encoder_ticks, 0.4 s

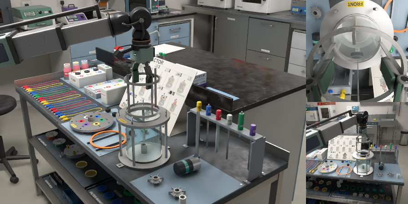R joints 31 101 136 136 0 -101 -31, 664 -371 1081, 0 1 -100, 1 100 1, 74. Torso joints 681. Base. Camera -18 -1361 1501, 55 75 -38, 80 -60 -2
2403,3196,136,136,2051,897,1698,74,681,0,0,2048

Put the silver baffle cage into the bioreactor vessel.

2401,3137,131,131,2046,959,1695,78,681,0,0,2048
